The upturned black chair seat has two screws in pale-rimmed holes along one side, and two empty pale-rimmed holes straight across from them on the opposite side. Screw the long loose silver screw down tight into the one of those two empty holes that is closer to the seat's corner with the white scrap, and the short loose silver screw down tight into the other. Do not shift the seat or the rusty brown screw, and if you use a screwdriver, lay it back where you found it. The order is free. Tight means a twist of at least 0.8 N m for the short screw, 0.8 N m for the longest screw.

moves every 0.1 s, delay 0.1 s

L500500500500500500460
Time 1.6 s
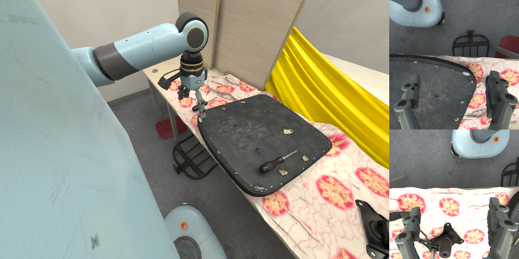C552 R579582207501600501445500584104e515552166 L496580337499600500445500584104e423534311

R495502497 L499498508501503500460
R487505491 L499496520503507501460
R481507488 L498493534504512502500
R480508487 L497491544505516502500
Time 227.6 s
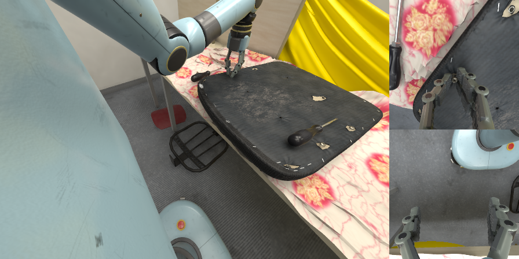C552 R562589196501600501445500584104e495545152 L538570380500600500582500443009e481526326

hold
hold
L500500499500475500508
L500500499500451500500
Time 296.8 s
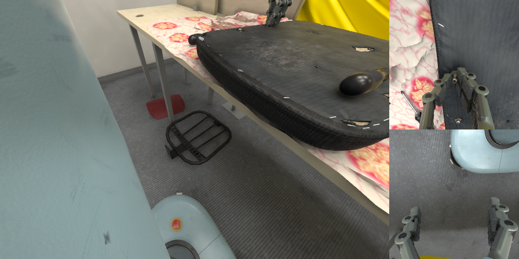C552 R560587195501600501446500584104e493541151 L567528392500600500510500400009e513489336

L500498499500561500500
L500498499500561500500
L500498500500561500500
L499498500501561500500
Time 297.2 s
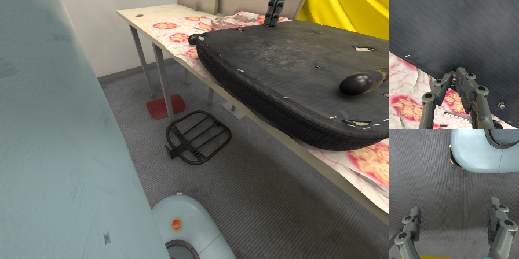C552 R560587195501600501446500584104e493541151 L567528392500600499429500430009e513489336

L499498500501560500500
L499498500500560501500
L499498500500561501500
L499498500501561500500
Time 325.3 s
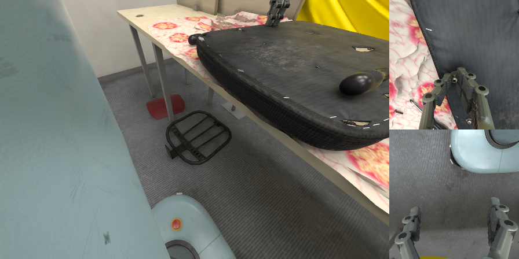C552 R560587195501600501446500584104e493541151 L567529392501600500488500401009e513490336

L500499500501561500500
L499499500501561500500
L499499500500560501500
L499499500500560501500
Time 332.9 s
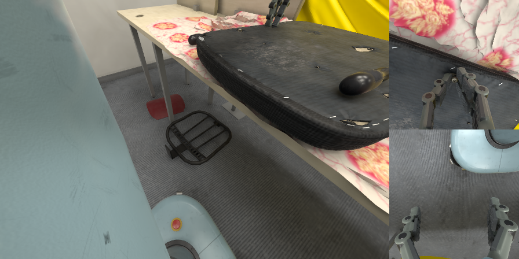C552 R560587195501600501446500584104e493541151 L567530392500600500589500545009e513490336

L500499500501561500500
L500500500501561500500
L500500500501557500500
L500500500500536500500
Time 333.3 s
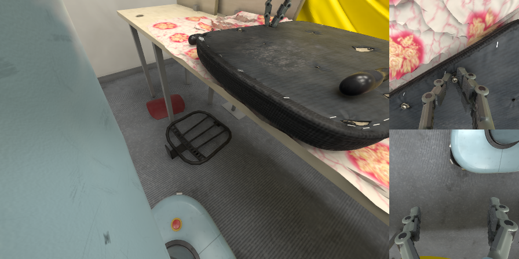C552 R560587195501600501446500584104e493541151 L567530392500600500592500460009e513491336

hold
L500500500500502500500
hold
hold
hold
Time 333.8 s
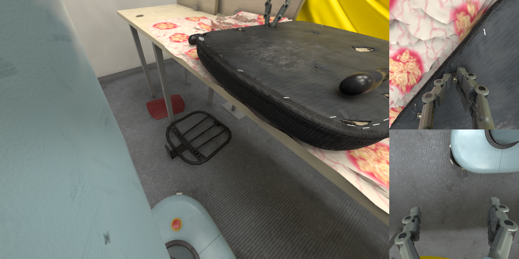C552 R560587195501600501446500584104e493541151 L567530392500600500587500450009e513490336

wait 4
L500500500500475500508
L500500500500451500500
L500501500500441500500
L500501499500440500500
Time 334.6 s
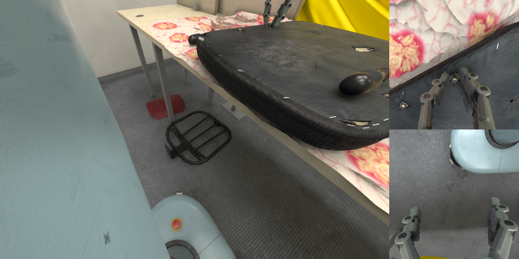C552 R560587195501600501445500584104e493541151 L567530392500600501600500504018e513490336

L500501499500439500500
L501501499500439500500
L501501499499439499500
L501501499499439499500
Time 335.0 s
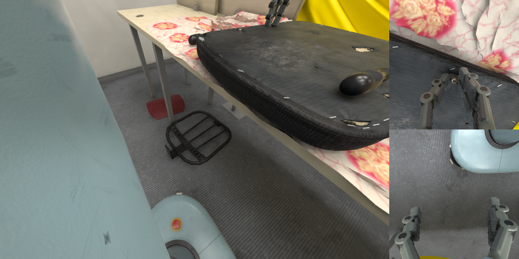C552 R560587195501600501446500584104e493541151 L567530392499600501568500573017e514490336

L500501500500439500500
L500501500500440500500
L501501500500440499500
L501501501500439499500
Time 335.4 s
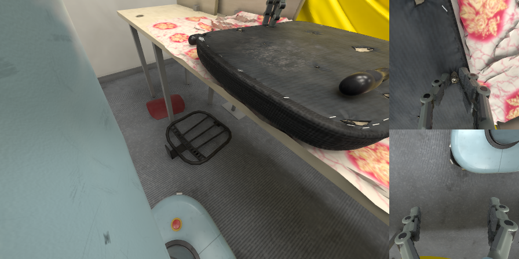C552 R560587195501600501446500584104e493541151 L567530392499600500486500599017e514489336

L500501501500439500500
L500501500500439500500
L500501500500439500500
L500501501500439500500
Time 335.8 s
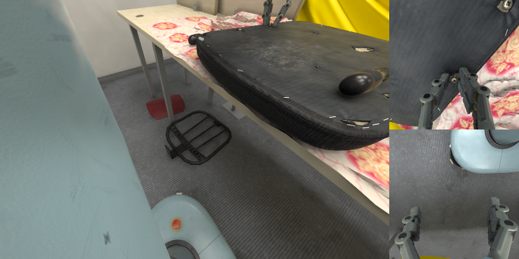C552 R560587195501600501445500584104e493541151 L567530392500600499409500541017e514489336

L500501500500440499500
L500501499500440499500
L500501500500439500500
L500501500500439500500
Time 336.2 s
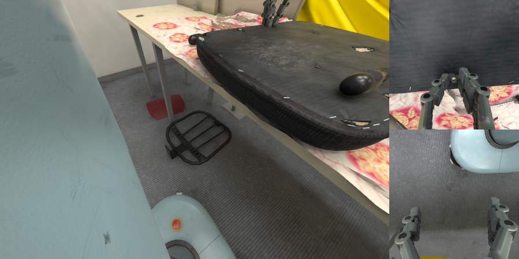C552 R560587195501600501446500584104e493541151 L567530392500600500411500455018e514489336

L501501500500439499500
L500501500500439499500
L500501500500439499500
L501501500500440499500
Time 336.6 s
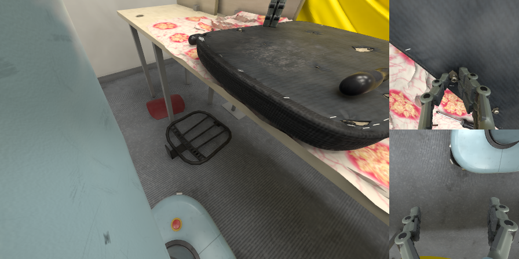C552 R560587195501600501446500584104e493541151 L567530392500600500479500402017e513490336

L501501500500440499500
L501501500500447500491
L500501500500488500500
L500501500501533500500
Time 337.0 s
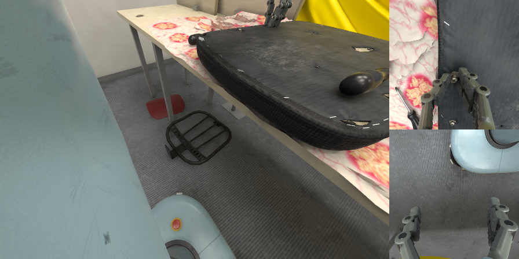C552 R560587195501600501445500584104e493541151 L567530392500600500539500408010e513490336

L500501500500557500500
L500500499500562500500
L500500499500562500500
L500500499500562500500
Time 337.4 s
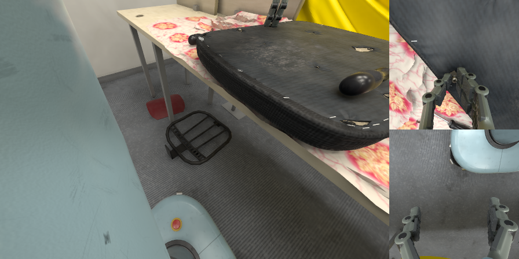C552 R560587195501600501445500584104e493541151 L567530392500600500457500410009e513490336

L500500500500562500500
L500500500500562500500
L499500500500561500500
L499500500500561500500
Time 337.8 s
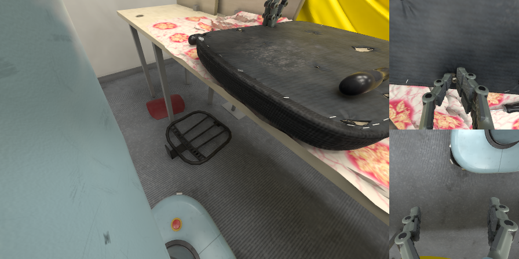C552 R560587195501600501445500584104e493541151 L567530392500600499402500478009e514489336

L499500500500561500500
L499501500500561500500
L499501500500560500500
L500501500500560500500
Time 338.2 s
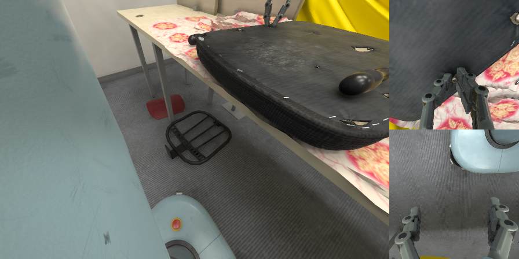C552 R560587195501600501445500584104e493541151 L567530392500600499422500562009e514489336

L500500501501561500500
L500500501501561500500
L499501501500561500500
L500501501500561500500
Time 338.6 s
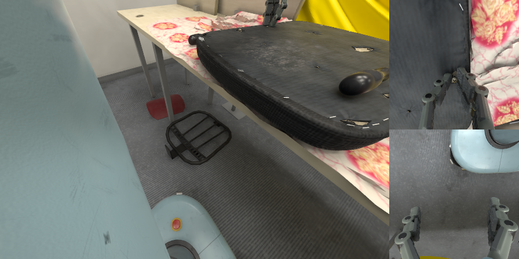C552 R560587195501600501446500584104e493541151 L567530392500600499499501600009e514489336

L500500501501561500500
L500500501501561500500
L500500501501560500500
L500500501501560500500
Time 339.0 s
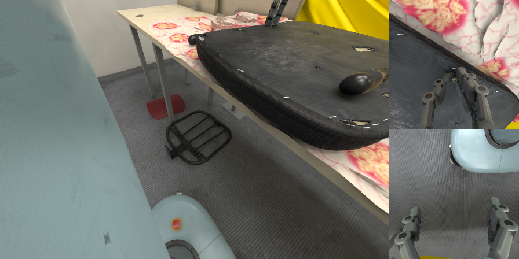C552 R560587195501600501446500584104e493541151 L567530392500600500577500564009e514490336

L500501501501561500500
L500501500501561500500
L500501500501561500500
L500501500501557501500
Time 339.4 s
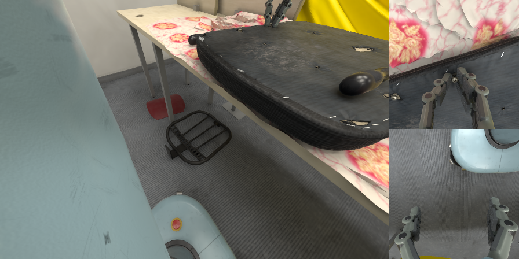C552 R560587195501600501446500584104e493541151 L567530392500600500598500480010e513490336

L500501500501536501500
L500501500500514500500
hold
hold
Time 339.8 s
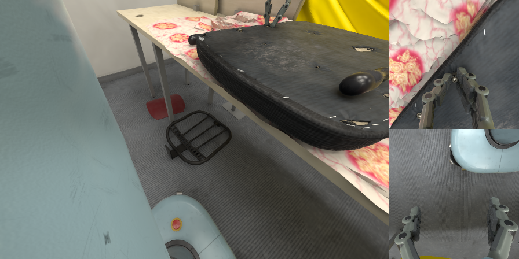C552 R560587195501600501446500584104e493541151 L567530392500600500586500449010e513490336

L500501500500475500507
L500501500500450500500
L501501500500439500500
L500501499500438500500
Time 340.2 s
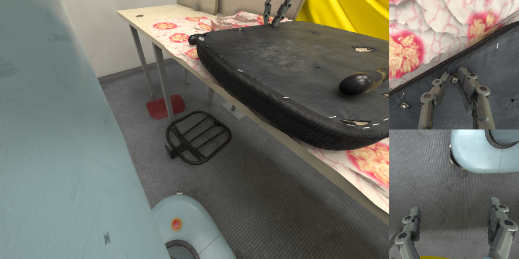C552 R560587195501600501445500584104e493541151 L567530392500600500600500492017e513490336

L500501499500439500500
L501501499500439500500
L501501499500439499500
L501501499500439499500
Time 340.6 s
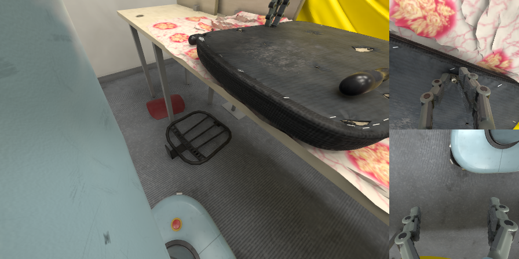C552 R560587195501600501446500584104e493541151 L567530392499600501560500580017e514490336

L501501500499439499500
L501501500499439499500
L500501500500439500500
L500501500500439500500
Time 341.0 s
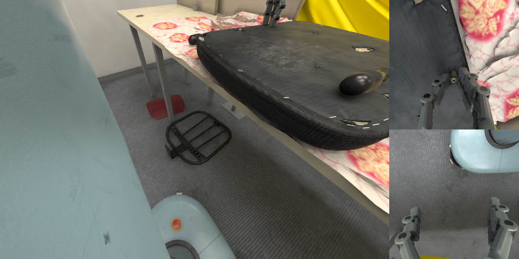C552 R560587195501600501446500584104e493541151 L567530392499600500474500597017e514489336

L501501500500440500500
L500501500500440499500
L500501500500439499500
L500501500500439500500
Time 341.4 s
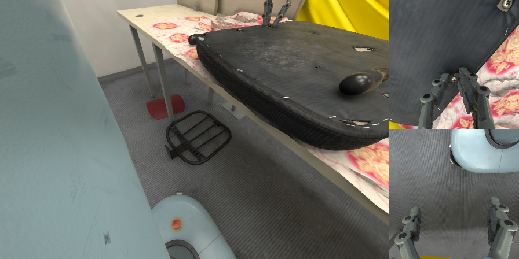C552 R560587195501600501445500584104e493541151 L567530392500600500414500551017e514489336

L500501499499439500500
L501501499499439499500
L500501500500439499500
L500501500500440500500
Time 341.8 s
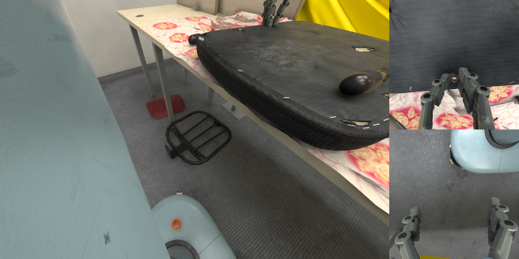C552 R560587195501600501446500584104e493541151 L567530392500600500411500455017e513489336

L500501499500440500500
L501501500500439499500
L500501500500439499500
L500500500500439499500
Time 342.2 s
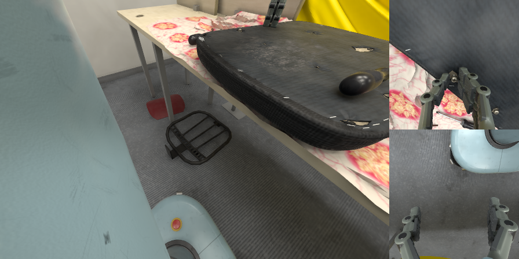C552 R560587195501600501446500584104e493541151 L567530392500600500468500405017e513490336

L501500500500439499500
L501501500500448500492
L500501500500489500500
L500500500500533500500
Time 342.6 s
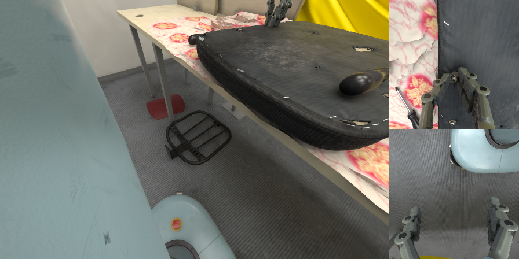C552 R560587195501600501445500584104e493541151 L567530392500600500538500408010e513490336

L500500500500556500500
L500500500500562500500
L500500499500562500497
L500500499500561500506
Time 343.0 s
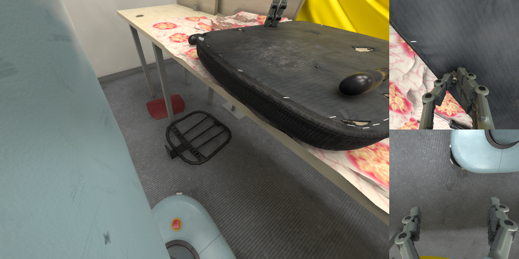C552 R560587195501600501446500584104e493541151 L567530392500600500456500410009e513489336

L500500499500561500500
L500500500500561500500
L499500500500560500500
L499500500500560500500
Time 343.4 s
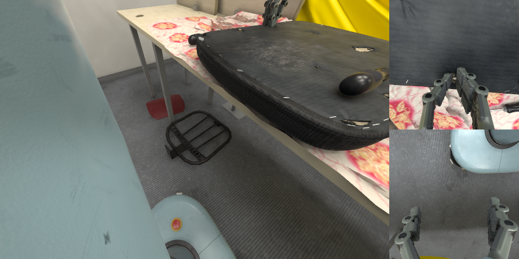C552 R560587195501600501445500584104e493541151 L567530392500600499402500478009e514489336

L499500500500561500500
L499500500500561500500
L499500500500561500500
L499500500500561500500
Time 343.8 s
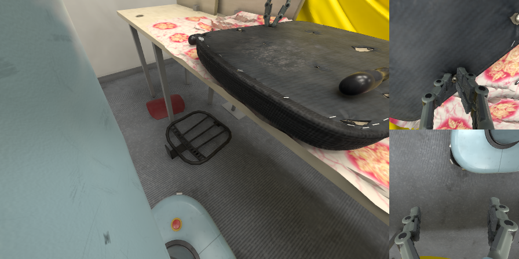C552 R560587195501600501445500584104e493541151 L567530392500600499422500562009e514489336

L500500501501561500500
L500500501501560500500
L500500501501560500500
L500500501501561500500
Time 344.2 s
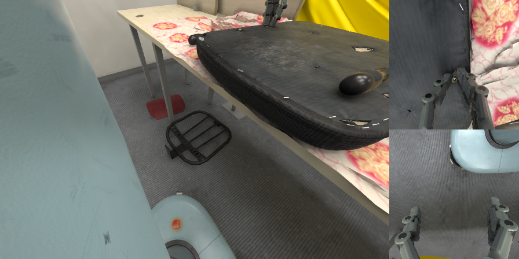C552 R560587195501600501446500584104e493541151 L567530392500600499499501600009e514489336

L500500501501561500500
L500500501501561500500
L500500501501561500500
L500500501501561500500
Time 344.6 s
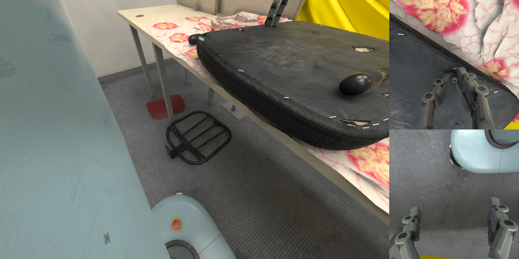C552 R560587195501600501446500584104e493541151 L567530392500600500570500572009e514490336

L500500501501561500500
L500500500501561501500
L501500500501561501500
L501500500501557500500
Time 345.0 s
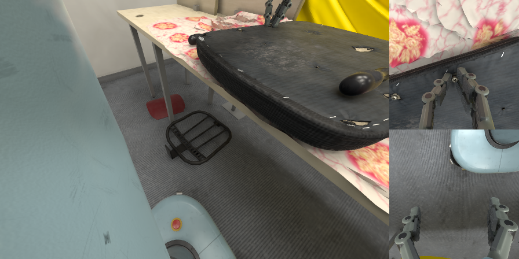C552 R560587195501600501446500584104e493541151 L567530392500600500598500480010e513490336

L500500500501536500500
L500500500501514500500
hold
hold
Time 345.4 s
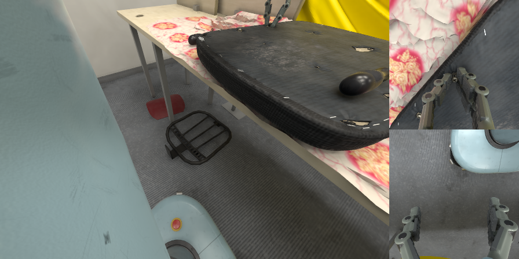C552 R560587195501600501446500584104e493541151 L567530392500600500587500450010e513490336

L500500500500475500510
L500500500500451500507
L501500500500440500500
L501500500500439500500
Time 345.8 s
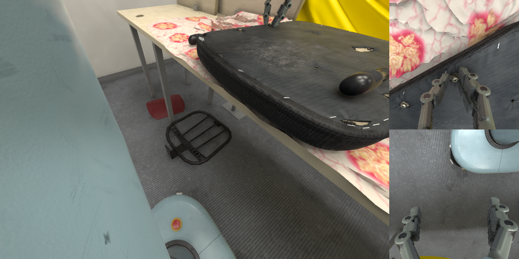C552 R560587195501600501445500584104e493541151 L567530392500600500600500504017e514490336

L500500500500439500500
L500500500500439500500
L500500500500440500500
L500500499500440500500
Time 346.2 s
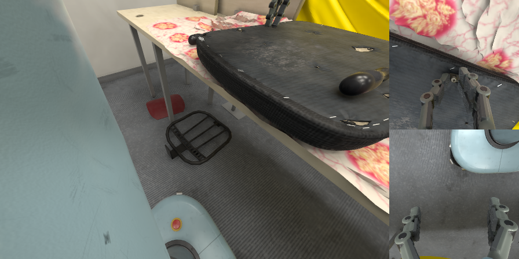C552 R560587195501600501445500584104e493541151 L567530392499600500559500581017e514489336

L500500499500439500500
L500500500500439499500
L500500500500440499500
L499500500500440500500
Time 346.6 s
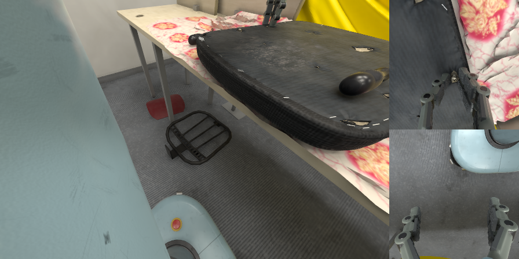C552 R560587195501600501446500584104e493541151 L567530392500600500475500597017e514490336

L500500500500439500500
L501500500500439500500
L500500500500439499500
L500500500500440499500
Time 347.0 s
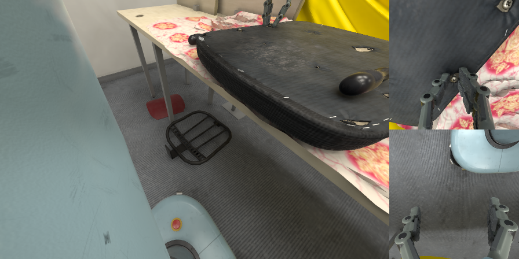C552 R560587195501600501446500584104e493541151 L567530392499600500414500551017e514489336

L499500500499440499500
L500501500499439500500
L500501500500439500500
L500500499500440500500
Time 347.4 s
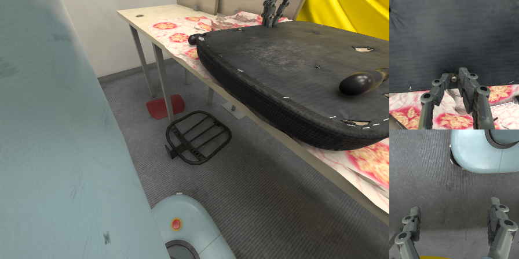C552 R560587195501600501446500584104e493541151 L567530392500600500411500455017e514489336

L500500499500440499500
L500500500500439499500
L500501500500439499500
L500501500500439500500
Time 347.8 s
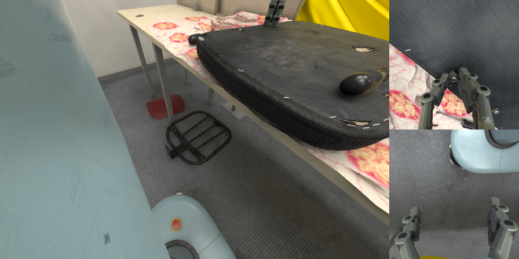C552 R560587195501600501446500584104e493541151 L567530392500600500479500402017e513490336

L500501500499439499500
L501501500500448499492
L500500500500489500500
L501500500500533500500
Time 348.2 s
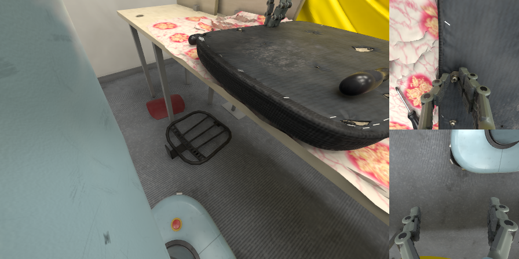C552 R560587195501600501446500584104e493541151 L567530392500600500543500410014e513490336

L500500500500556500500
L500500499501561500500
L500500499500561500497
L500500499500561500500
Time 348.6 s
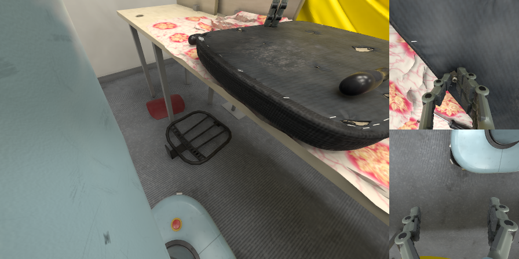C552 R560587195501600501446500584104e493541151 L567530392500600500456500410010e513490336

L500500500500561500500
L500500500500561500500
L499500500500561500500
L499500500501561500500
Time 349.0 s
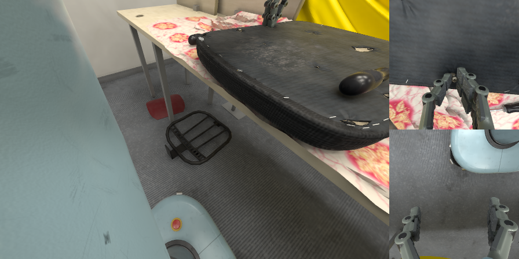C552 R560587195501600501445500584104e493541151 L567530392500600499402500478010e514489336

L499500500501561500500
L499500500500561500500
L499500500500561500500
L499500500500561500500
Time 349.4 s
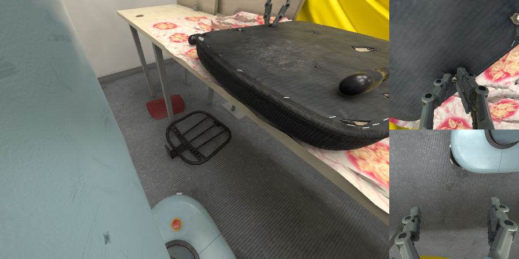C552 R560587195501600501445500584104e493541151 L567530392500600500422500562010e514489336

L499500500500561500500
L499500501501561500500
L500500501501561500500
L500500501501561500500
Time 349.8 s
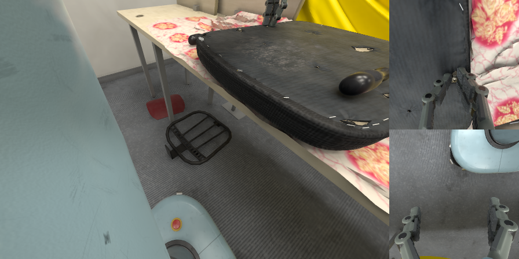C552 R560587195501600501445500584104e493541151 L567530392500600500499500600010e514489336

L500500501501561500500
L500500501501561500500
L500500501501561500500
L500500501501561501500
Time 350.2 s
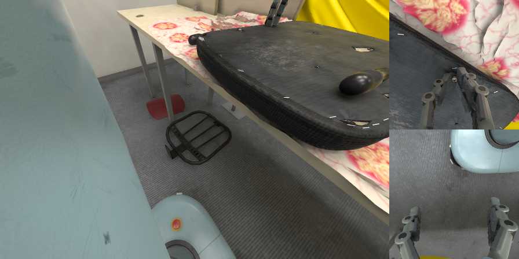C552 R560587195501600501446500584104e493541151 L567530392500600500577500564010e513490336

L500500501501561501500
L500500501500561500500
L500500500500561500500
L500500500501557500500
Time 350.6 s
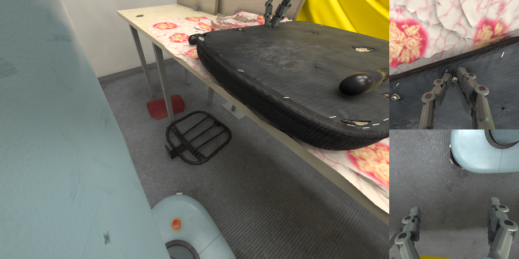C552 R560587195501600501446500584104e493541151 L567530392500600499600500491010e513490336

L501500500501536500500
L501500500501514500500
hold
hold
